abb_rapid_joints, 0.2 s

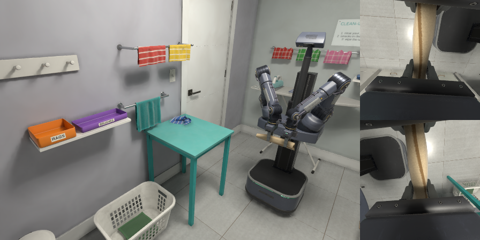R joints -22 44 7 104 -32 47 -36, 414 -21 83, -1 0 -100, 100 -2 -1, 31. L joints -10 38 10 110 -37 45 -44, 417 97 82, 0 0 -100, -100 2 0, 30. Torso joints 442. Base. Camera 1820 394 796, -67 -63 -40, -69 73 1
T_ROB_R: MoveAbsJ [-22.0,44.0,7.4,104.4,-32.0,46.6,-35.6], vmax, fine, tool0;
T_ROB_R: g_MoveTo 30.9;
T_ROB_L: MoveAbsJ [-9.7,37.8,9.9,110.2,-36.7,45.1,-44.3], vmax, fine, tool0;
T_ROB_L: g_MoveTo 29.9;
Set_torso [442.3];
Set_base [0.0,0.0,0.0];

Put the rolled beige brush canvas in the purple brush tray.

T_ROB_R: MoveAbsJ [-22.1,44.0,7.4,104.4,-32.1,46.6,-35.5], vmax, fine, tool0;
T_ROB_R: g_MoveTo 27.0;
T_ROB_L: MoveAbsJ [-9.5,37.8,10.0,110.2,-36.6,45.2,-44.5], vmax, fine, tool0;
T_ROB_L: g_MoveTo 26.2;
Set_base [3.6,4.3,-0.6];
